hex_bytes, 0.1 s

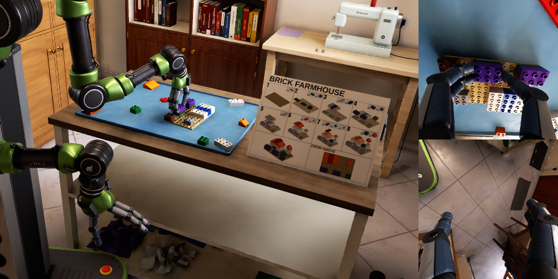R -182 816 915, 51 86 -5, 85 -52 -8, 126, tips 0 -75 146, 12 74 147, -12 74 147. L -67 775 1644, 0 100 -2, 46 2 89, 41, tips 0 29 144, 12 -29 146, -12 -30 146. Base. Camera 817, 3 49 87, 100 -7 0

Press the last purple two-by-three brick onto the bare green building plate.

7FD7FD7FD8008008000008008008008008008008008008007FF7FE835800800800CA4800800800800800800800800800800800800
